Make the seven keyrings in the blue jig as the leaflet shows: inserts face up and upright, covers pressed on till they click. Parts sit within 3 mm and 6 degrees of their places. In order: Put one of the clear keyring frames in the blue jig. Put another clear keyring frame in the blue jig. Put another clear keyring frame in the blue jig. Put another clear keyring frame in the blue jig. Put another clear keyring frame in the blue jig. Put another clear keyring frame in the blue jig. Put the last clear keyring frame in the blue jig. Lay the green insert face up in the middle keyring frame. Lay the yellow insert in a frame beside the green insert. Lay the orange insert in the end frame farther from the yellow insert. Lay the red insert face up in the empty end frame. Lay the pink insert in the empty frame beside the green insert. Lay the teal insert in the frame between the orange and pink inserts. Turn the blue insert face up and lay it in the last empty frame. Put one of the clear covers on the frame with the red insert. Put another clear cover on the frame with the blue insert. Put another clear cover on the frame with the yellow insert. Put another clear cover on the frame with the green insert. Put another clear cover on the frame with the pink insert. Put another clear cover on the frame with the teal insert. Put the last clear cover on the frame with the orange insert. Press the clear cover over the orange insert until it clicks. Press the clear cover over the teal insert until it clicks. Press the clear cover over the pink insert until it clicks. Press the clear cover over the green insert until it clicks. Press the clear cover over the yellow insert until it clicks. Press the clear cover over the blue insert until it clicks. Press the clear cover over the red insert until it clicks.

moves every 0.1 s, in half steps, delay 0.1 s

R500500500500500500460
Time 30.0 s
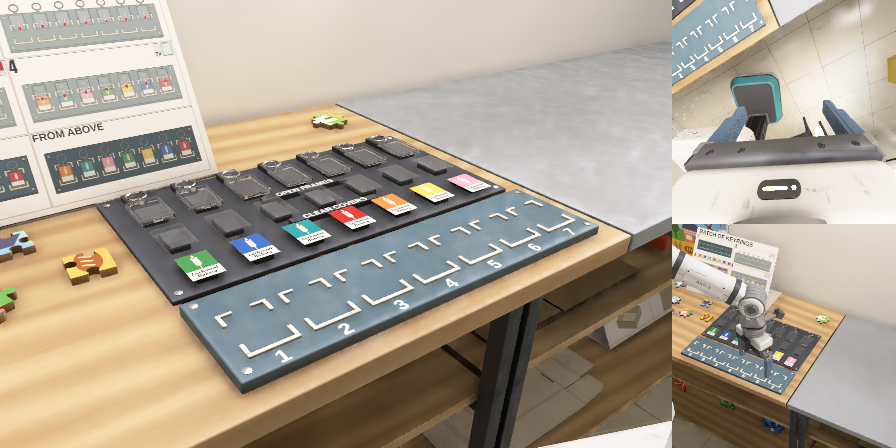C528 R596512367500600500597500524110e553416293

R495504504500498500460
R488510509500498500460
R477522519500496500460
R468534529500492500460
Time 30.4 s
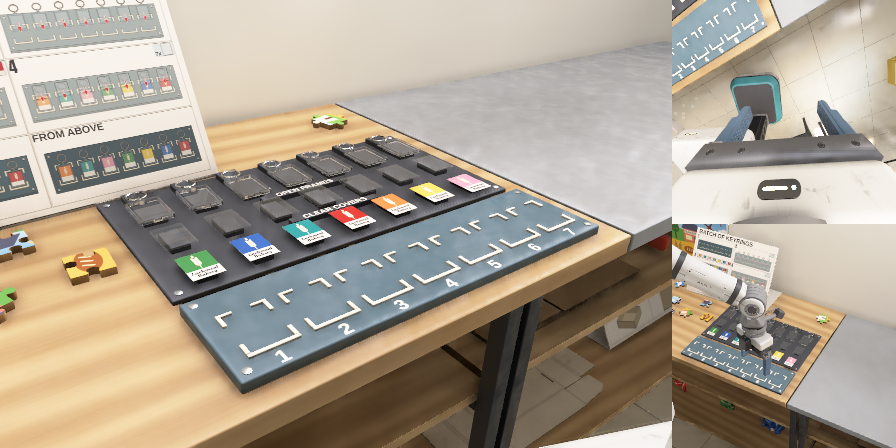C528 R594513368500600500597500525091e553417293

R455546540500488500465
R444558550500484500500
R437564555500482500500
R436568558501484502500
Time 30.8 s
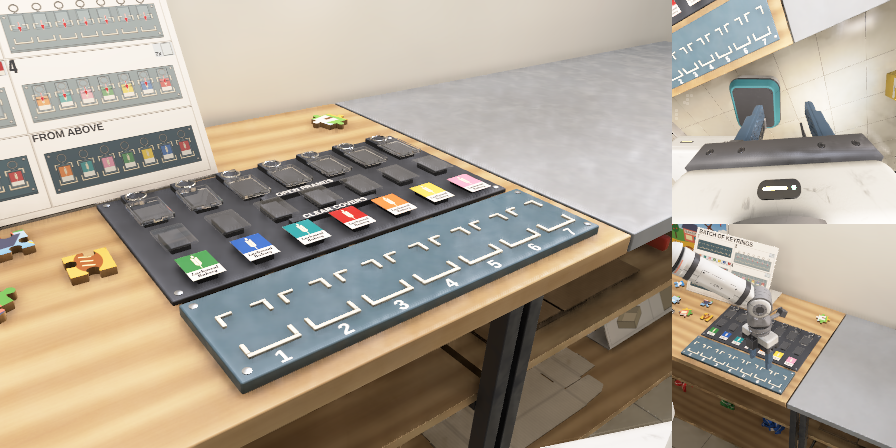C528 R584524378500600499594500535055e554418301

R437570555501484502500
R439572554502482499500
R439574554502482499500
R440574552501484502500
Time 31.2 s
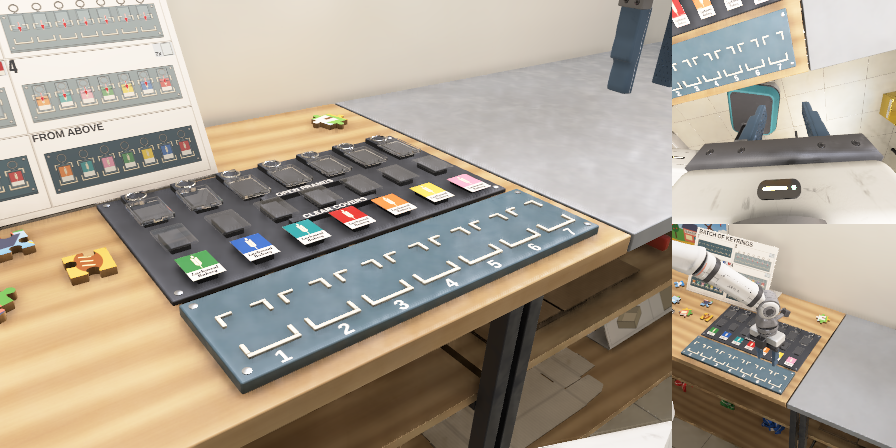C528 R571540390501600499589500546051e554424316

R446574550501484502500
R450570544503484501500
R456560537502490499500
R466550529500496500500
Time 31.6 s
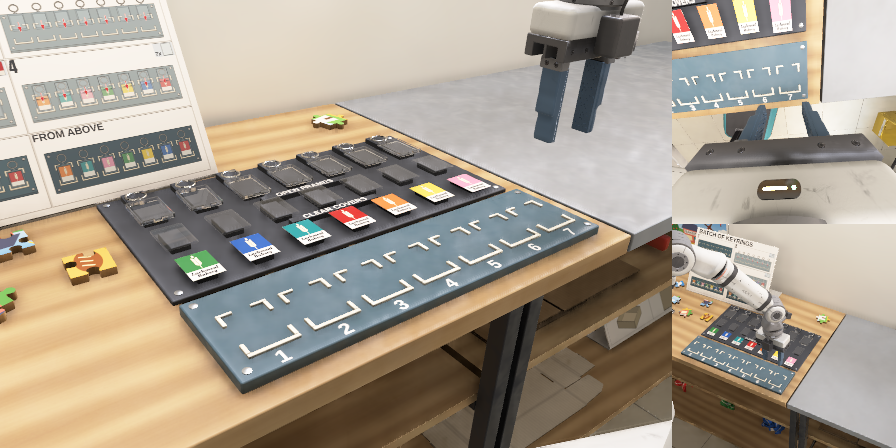C528 R560555400500600500583500556051e551432331

R477538523501498502500
R484524514
R492510507
hold
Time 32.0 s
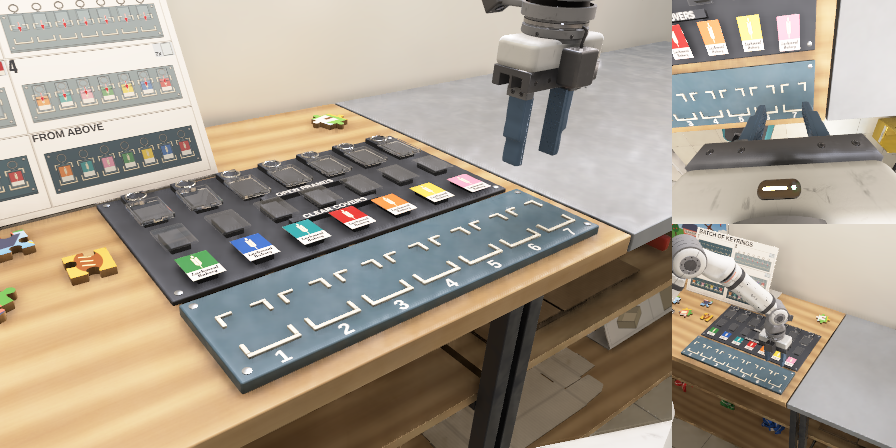C528 R555562404500600500582500557051e549437339

hold
R500500500
hold
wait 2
R495500508
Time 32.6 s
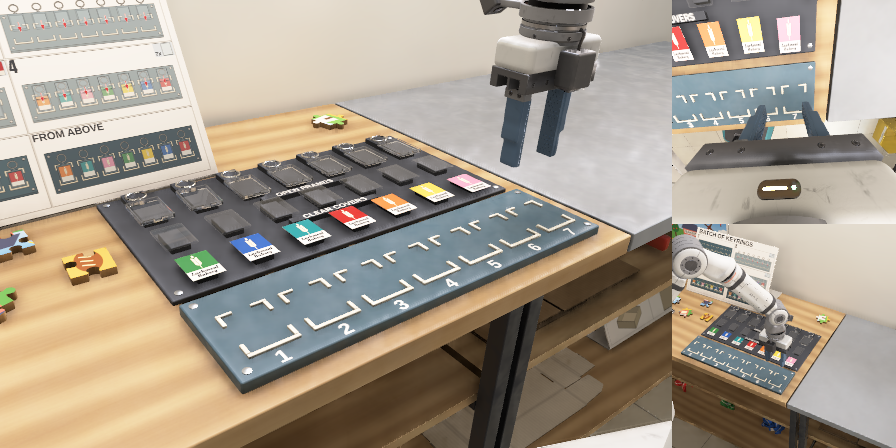C528 R555563405500600500582500557051e549438339

R488500519
R477500536
R468500552
R457500569
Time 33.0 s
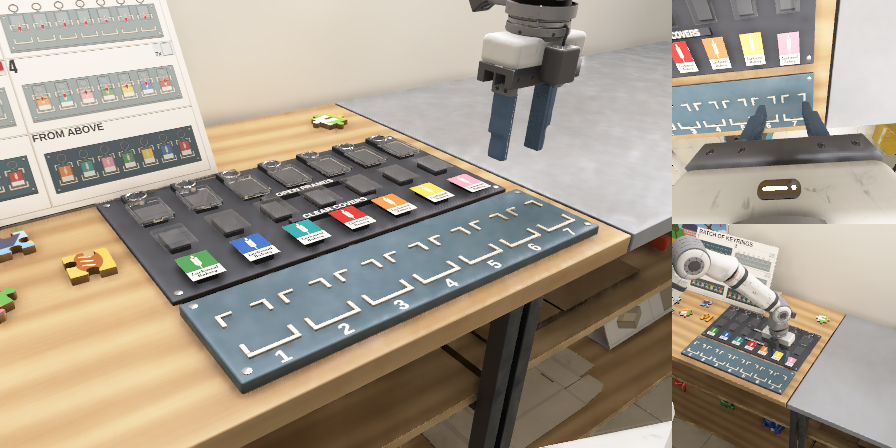C528 R552563410500600500582500557051e548439341

R449500583
R445500588
R446500590
R446500590
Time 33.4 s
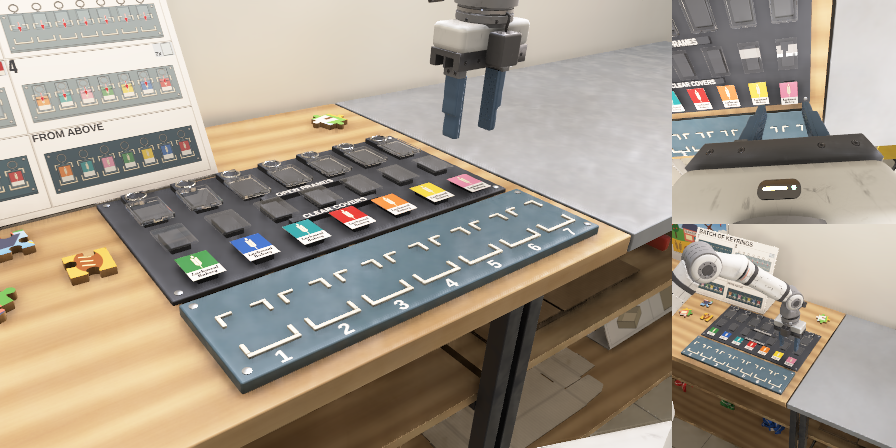C528 R541563428500600499582500557051e543448351

R445502588502498499500
R445510588
R449520583
R463540562
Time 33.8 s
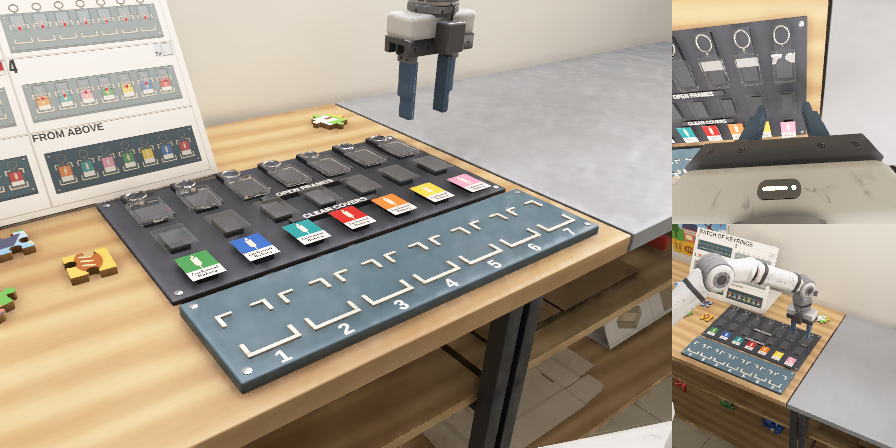C528 R530564447500600500582500558051e537463361

R476554539
R488550519
R493538511
R498522505
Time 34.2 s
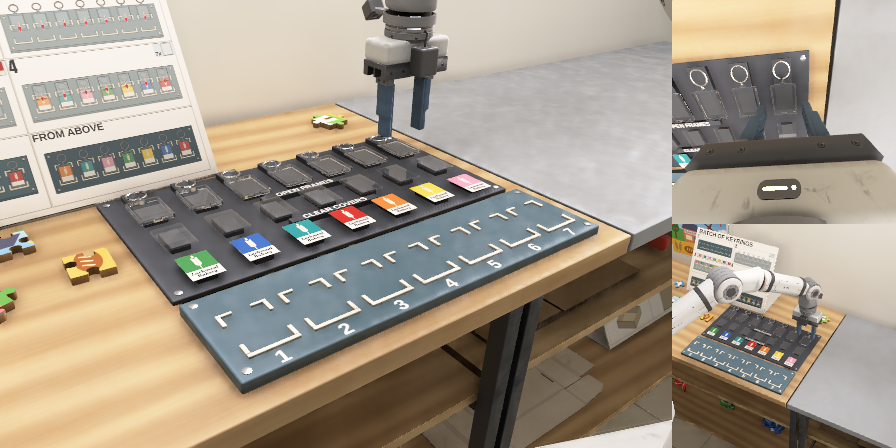C528 R525574455500600500582500558051e533479369

R499514503500500500500
hold
hold
hold
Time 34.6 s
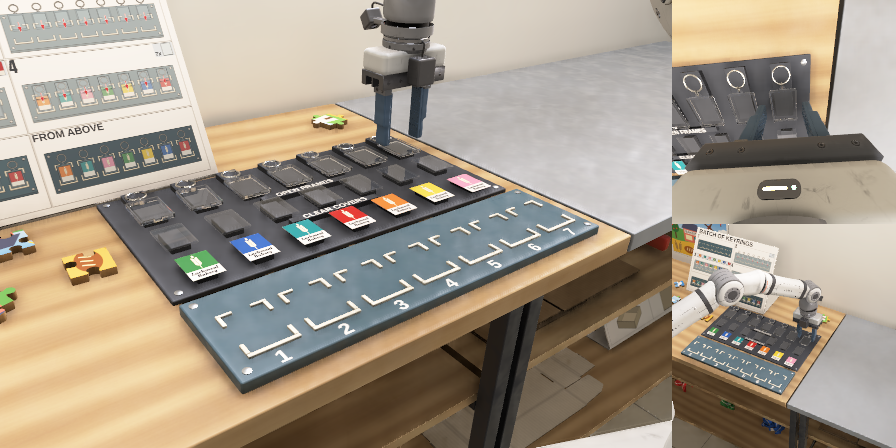C528 R525577455500600500582500558051e533482370

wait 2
R500504500
R502510499
R502512499
R502512499
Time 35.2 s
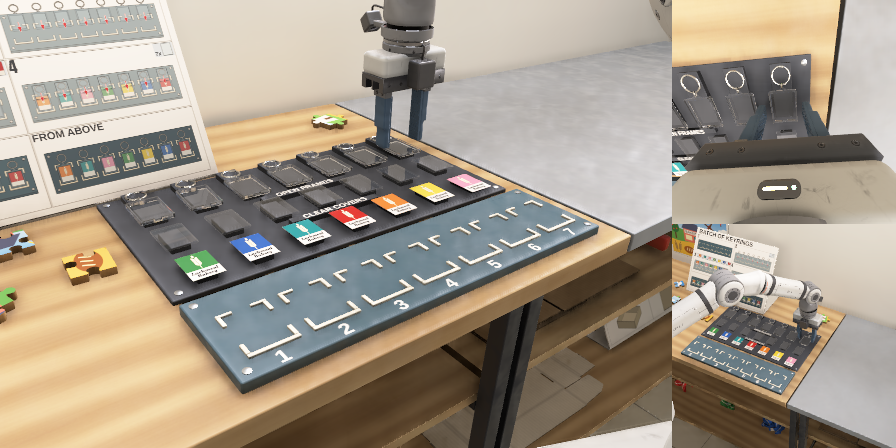C528 R525578455500600500582500558051e533482370

R499508498
R499506498
hold
hold
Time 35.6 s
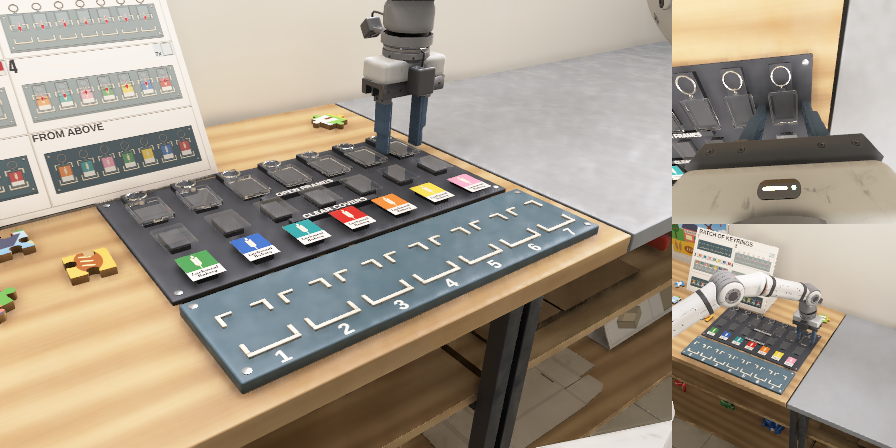C528 R525580455500600500582500558051e533483370

hold
R500498500500500500487
hold
hold
hold
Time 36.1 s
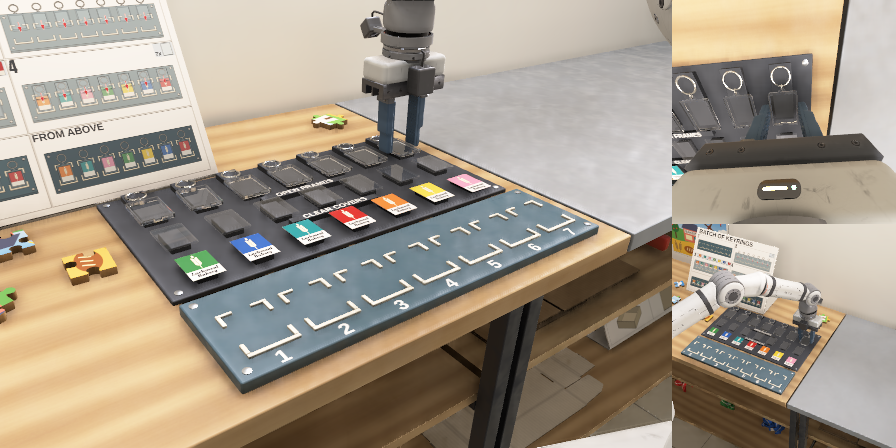C528 R525580455500600500582500558040e533483370

R500500500500500500497
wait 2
R502486499
R503474497
R512464485
R521466469
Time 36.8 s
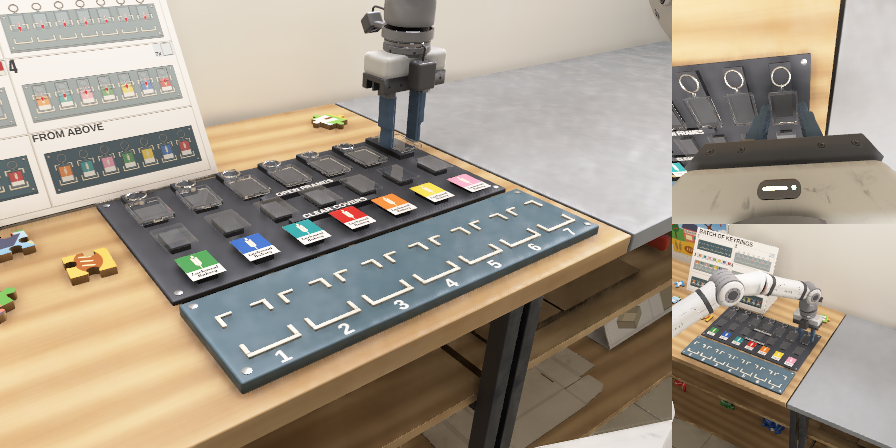C528 R526577455500600500582500558040e533482370

R535474451
R549484435502500499500
R559494423
R563498415502500499500
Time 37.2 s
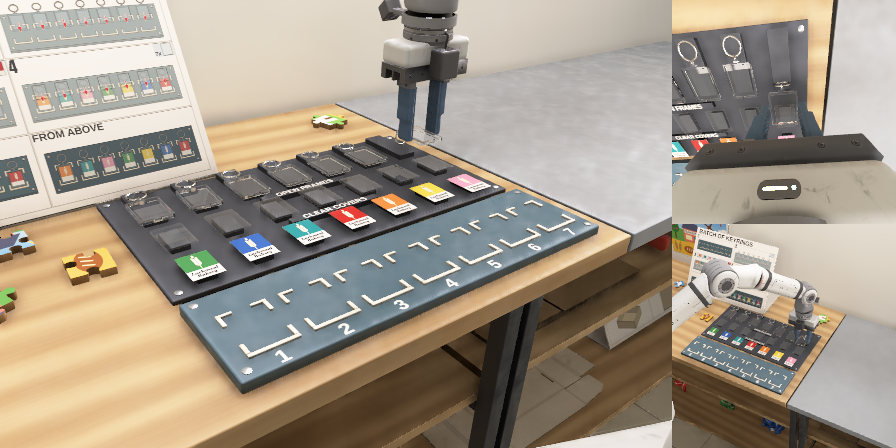C528 R532572445500600501582499558040e537467364

R564502413502500499500
R564502413502500499500
R561506418502500499500
R557508424
